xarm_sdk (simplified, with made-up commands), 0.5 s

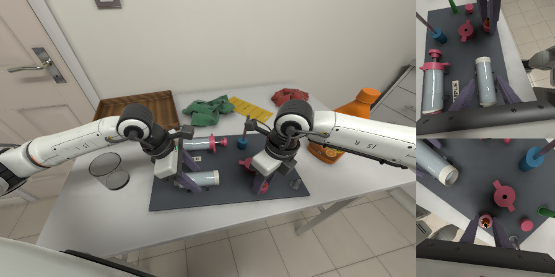R 420 -85 912, -1 -1 -100, 77 -64 0, 38. L 388 118 923, 14 -40 -91, -94 -33 0, 63. Base. Head 14 45. Camera 149 20 1359, 68 17 -71, 24 -97 0
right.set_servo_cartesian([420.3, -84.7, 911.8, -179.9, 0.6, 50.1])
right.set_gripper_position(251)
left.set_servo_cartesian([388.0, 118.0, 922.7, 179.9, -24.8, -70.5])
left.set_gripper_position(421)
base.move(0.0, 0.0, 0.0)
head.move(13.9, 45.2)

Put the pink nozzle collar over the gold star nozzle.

right.set_servo_cartesian([420.1, -84.7, 905.3, -179.9, 0.5, 50.1])
right.set_gripper_position(350)
left.set_servo_cartesian([388.5, 115.6, 918.8, 179.9, -24.8, -70.5])
left.set_gripper_position(156)
base.move(-0.2, 0.0, 0.0)
